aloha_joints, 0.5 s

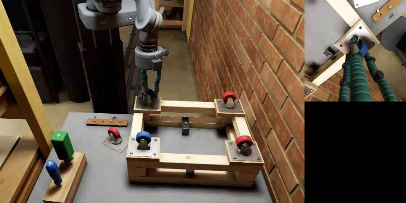R joints 1 -7 41 116 -12 21 35, 575 29 194, 8 -3 -100, -46 -89 -1, 39. Torso joints 859. Base. Camera 1233 -269 775, -69 33 -65, 42 91 1
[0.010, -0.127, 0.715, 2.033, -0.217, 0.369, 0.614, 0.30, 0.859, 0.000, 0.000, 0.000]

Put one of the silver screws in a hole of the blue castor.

[0.010, -0.127, 0.715, 2.033, -0.217, 0.368, 0.614, 0.44, 0.859, 0.000, 0.000, 0.000]
